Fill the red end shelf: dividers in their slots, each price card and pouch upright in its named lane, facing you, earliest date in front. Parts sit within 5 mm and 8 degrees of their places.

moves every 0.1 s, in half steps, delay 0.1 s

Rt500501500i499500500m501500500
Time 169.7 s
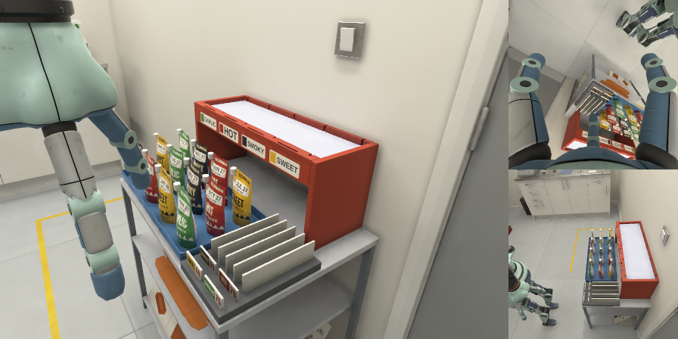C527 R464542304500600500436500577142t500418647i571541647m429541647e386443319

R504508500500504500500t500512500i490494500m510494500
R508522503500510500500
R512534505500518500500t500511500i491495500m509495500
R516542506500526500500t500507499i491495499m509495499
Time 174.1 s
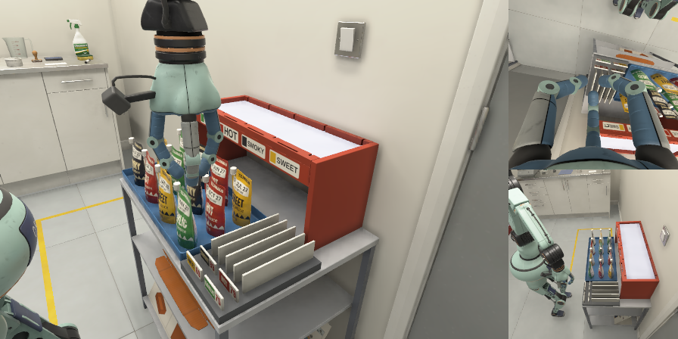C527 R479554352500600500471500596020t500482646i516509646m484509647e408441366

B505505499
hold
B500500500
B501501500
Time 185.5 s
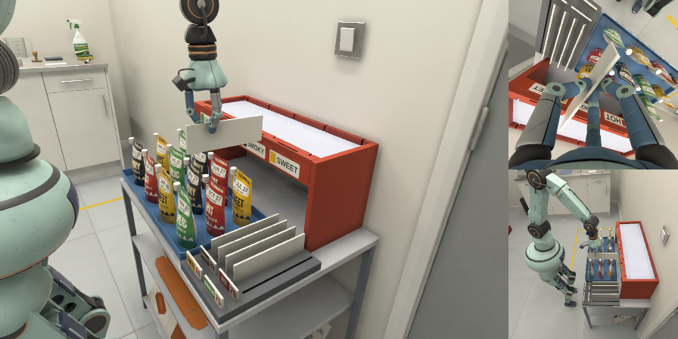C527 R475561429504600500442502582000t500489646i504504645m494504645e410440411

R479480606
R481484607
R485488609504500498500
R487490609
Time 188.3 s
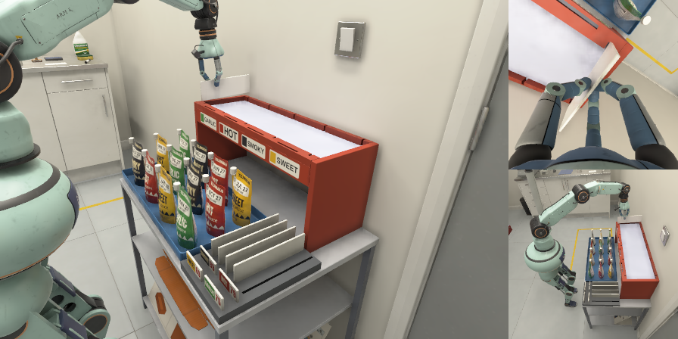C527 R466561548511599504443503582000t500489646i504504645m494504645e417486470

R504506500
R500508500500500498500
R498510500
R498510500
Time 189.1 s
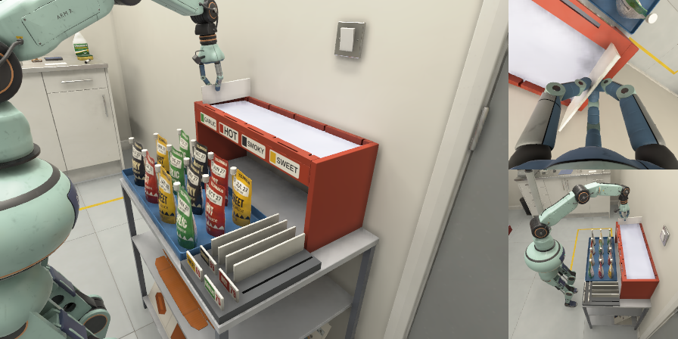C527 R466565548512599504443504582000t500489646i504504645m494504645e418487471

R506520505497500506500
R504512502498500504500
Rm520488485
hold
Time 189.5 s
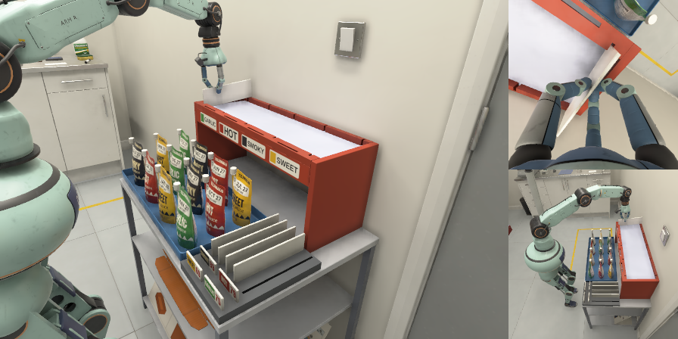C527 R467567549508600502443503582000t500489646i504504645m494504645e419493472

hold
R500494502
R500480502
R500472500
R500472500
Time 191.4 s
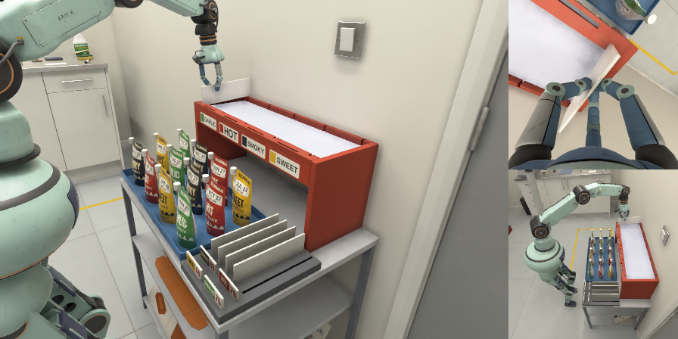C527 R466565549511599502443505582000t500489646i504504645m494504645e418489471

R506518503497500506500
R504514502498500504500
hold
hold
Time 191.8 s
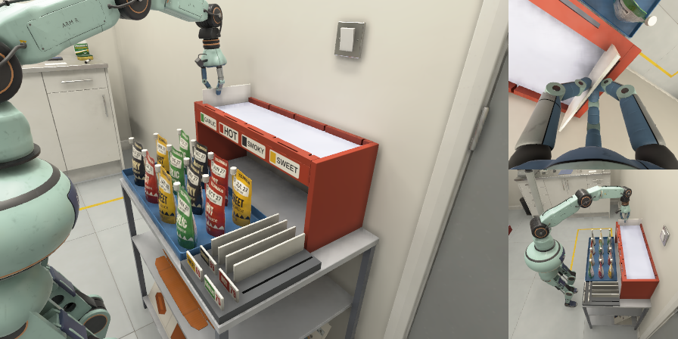C527 R467569549508600500442504582000t500489646i504504645m494504645e420495473

hold
Rt500510495i489493493m511493493
Rt500500501i499500500m501500500
Rt500498500i502501500m498501500
Rt500496500i503502500m497502500
Rt500494499i508504500m494503500
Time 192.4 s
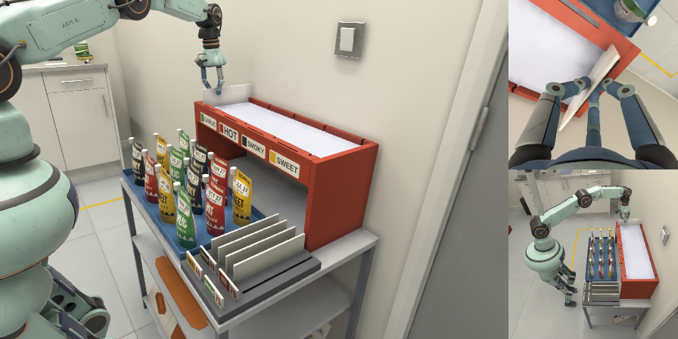C527 R466568549508600500442504582005t500487647i506506646m492506645e419495473

Rt500493499i508503500m494503500
Rt500497500i507503501m494503501
Ri505501501
R500490500m497501501
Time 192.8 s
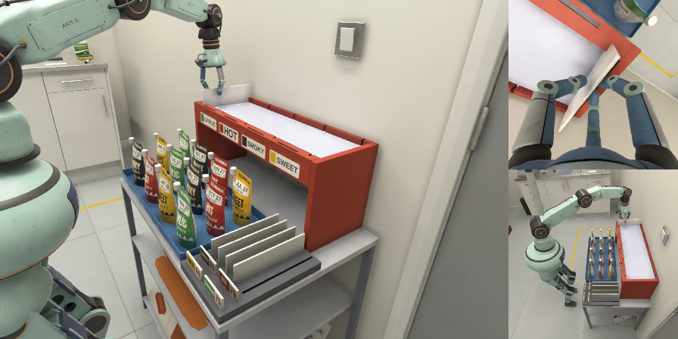C527 R466569549508600500442504582018t500481646i514509646m486509646e419495473

R500472500
R503458490
R505454472
R509460447500500502500
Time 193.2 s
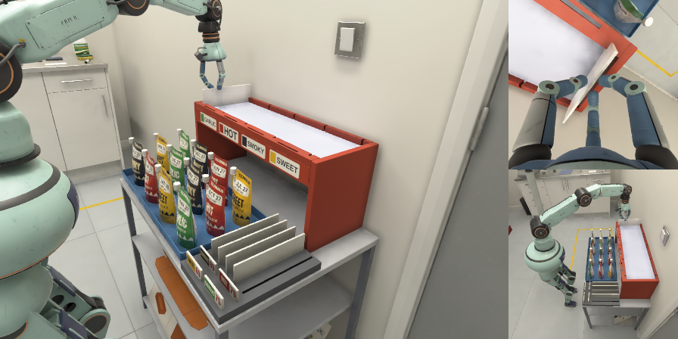C527 R467562547508600500442504582020t500481646i516509647m484509646e419492472

R514470419
R518484399
R519494393
R519504391498500502500
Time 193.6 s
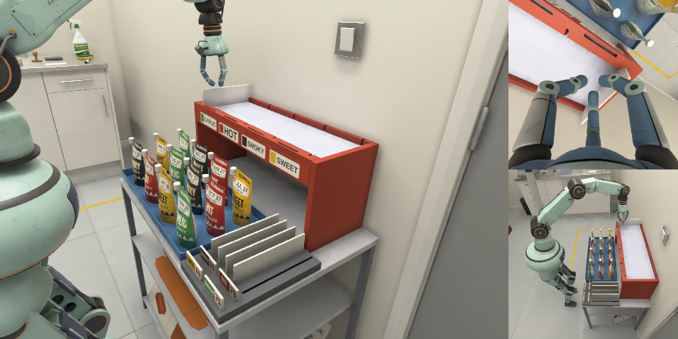C527 R471557529508600501442504582020t500481646i516509647m484509646e419474461

R518510395
R521514394
R523518394500500502500
R520522395
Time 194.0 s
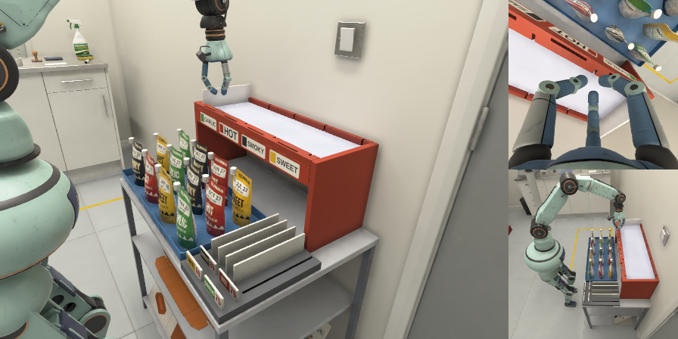C527 R475559505507600501442503582020t500481646i516509647m484509646e419460447

R520526397498500502500
R522528400
R522530400498502502500
R522534400
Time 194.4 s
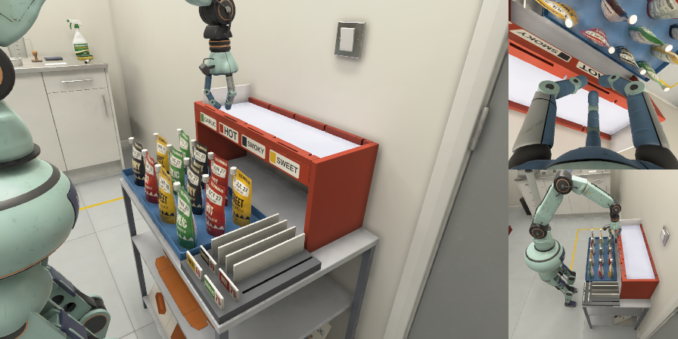C527 R480565483505600501442503582020t500481646i516509647m484509646e421455436

R522538402500500502500
R522540404
R524544404498500502500
R523546408498500502500
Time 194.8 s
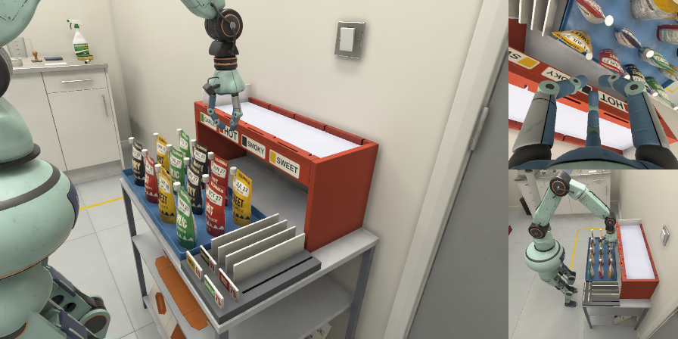C527 R485574461504600501443502582020t500481646i516509647m484509646e425453428

R523550408
R521552408500500502500
R521552410
R523556410
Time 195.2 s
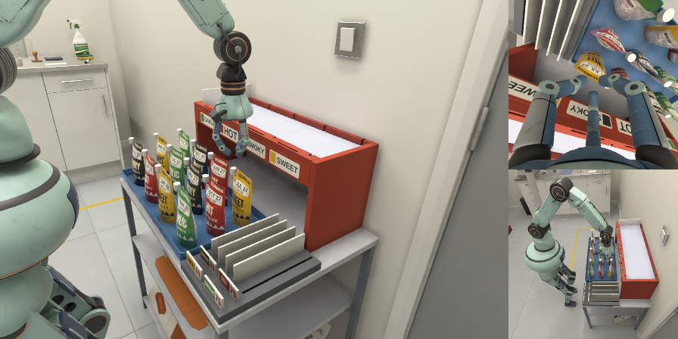C527 R490585440502600501442501582020t500481646i516509647m484509646e432457422

R523558412498500500500
R523558414
R524558416500500502500
R524560416
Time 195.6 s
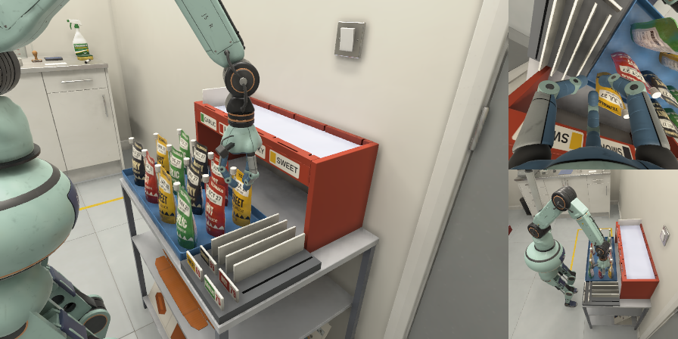C527 R495598421501600500442500582020t500481646i516509647m484509646e442464414

R522564416
R522564416
R522562422498502500500
R519556432
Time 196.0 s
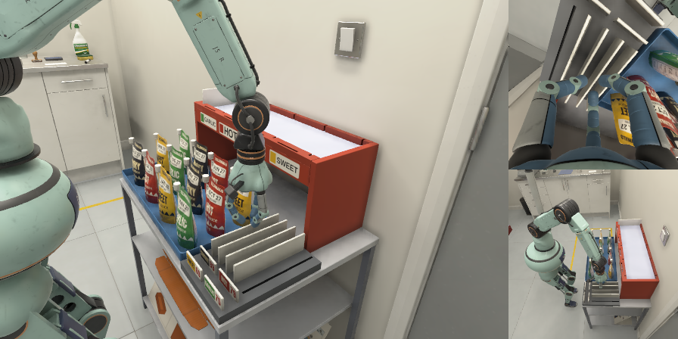C527 R500612402500600501443500582020t500481646i516509647m484509646e452474404

R515544449
R509534469
R503530486
R500520498
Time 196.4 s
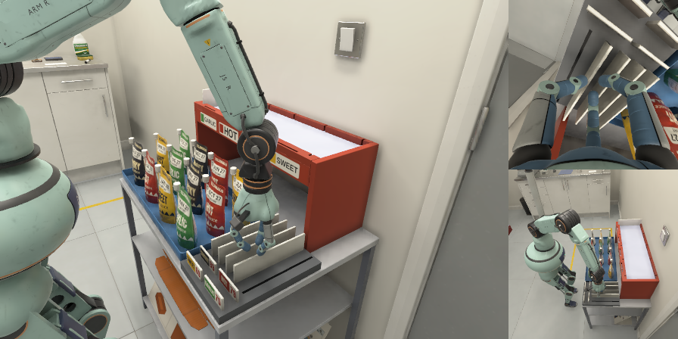C527 R503621392500600500443500582020t500481646i516509647m484509646e458483398

hold
hold
hold
R502514502
R504528502
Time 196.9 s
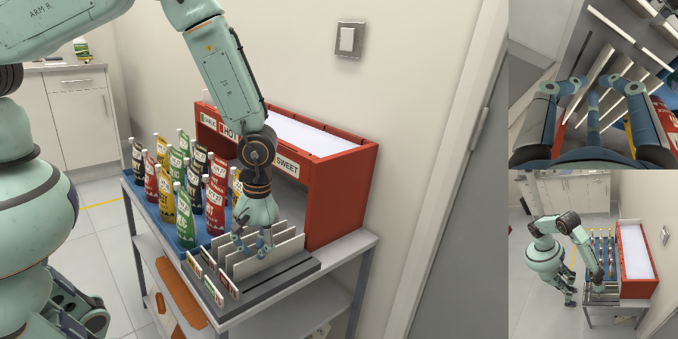C527 R503623392500600500443500582020t500481646i516509647m484509646e459485397

R502530502
R500524500
R500514500
hold
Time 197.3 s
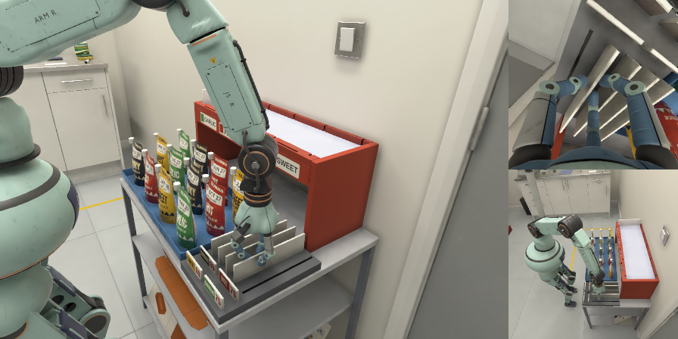C527 R504629393500600500443500582020t500481646i516509647m484509646e461490398

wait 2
Rt500505500i496498500m504498500
hold
Rt500505500i495498500m504498500
Rt500505500i495497500m504497500
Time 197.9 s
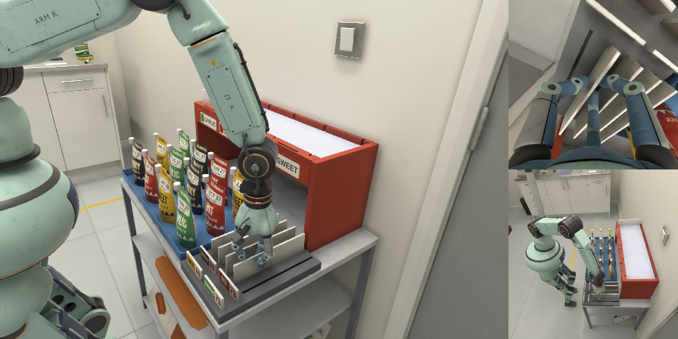C527 R504629393500600500443500582015t500485647i514508647m486508646e461490398

Rt500505500i495497500m504497500
Rt500503500i495497500m504497500
Rt500499500i500500499m505497500
Rt500499499m505497499
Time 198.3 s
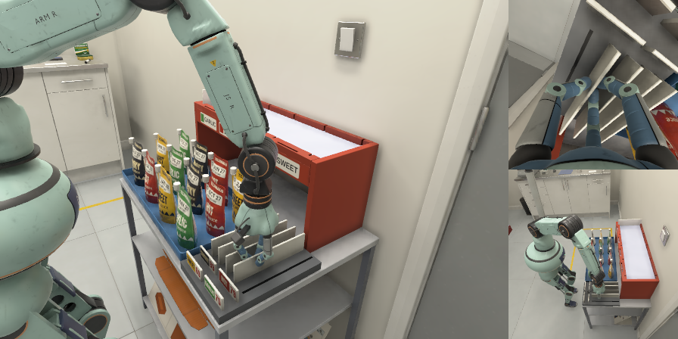C527 R504629393500600500443500582007t500488647i509506648m490506647e461490398

Rm506496499
Rt500506498i494496498m505496497
Rt500514494i485491492m513492491
Rt500520490i478487485m520487484
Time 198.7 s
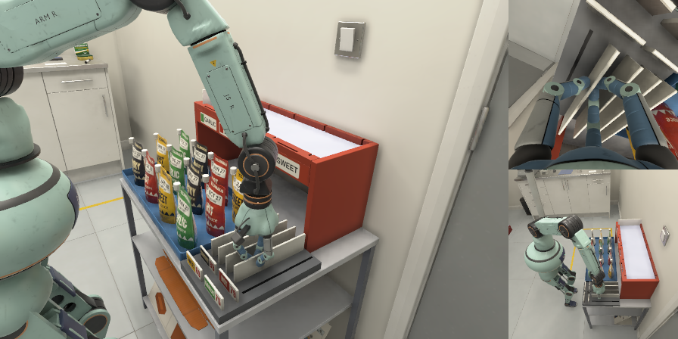C527 R504629393500600500443500582005t500486647i509506646m494505647e461490398

R500492500t500521488i478486483m522486481
R500476500i478486483m522486482
R498458500
R496442502m521486483
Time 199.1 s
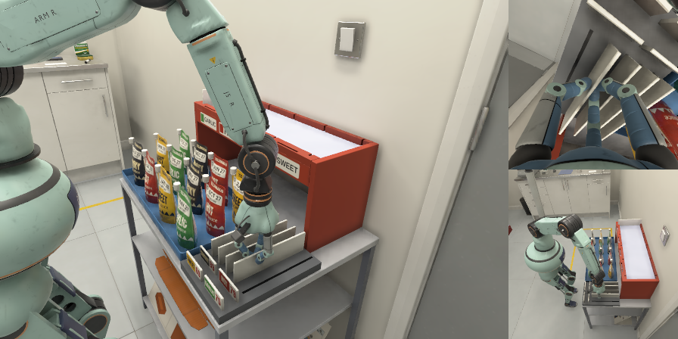C527 R504627393500600500443500582000t500489647i506504645m495504646e460489398

R491428507
R483414512
R472406519
R463406527500498498500
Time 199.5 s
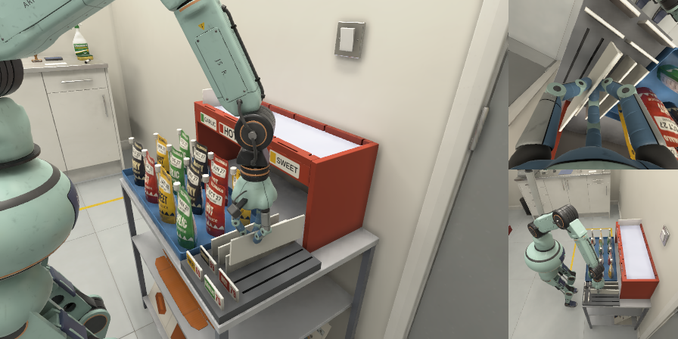C527 R502611394501600500443501582000t500489647i505504645m495504646e454476399

R461410532
R460414538502500500500
R457416546502500500500
R455420550
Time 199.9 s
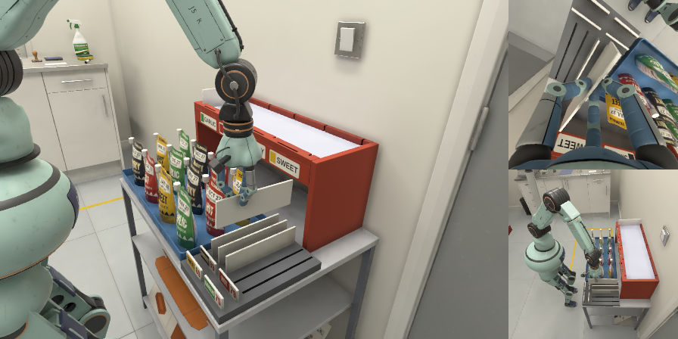C527 R493591401502600500443501582000t500489647i505504645m495504646e439459403

R456424556500500498500
R460428560
R459432566502500500500
R463438573502500498500
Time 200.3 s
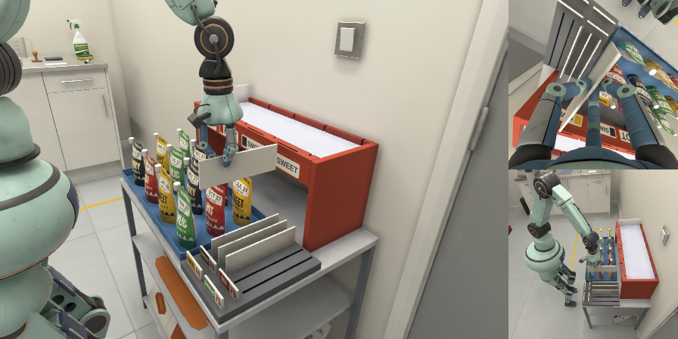C527 R483574413504600500443502582000t500489647i505504645m495504646e423447407

R468444581
R473450586502500498500
R479456592
R484464597502500498500
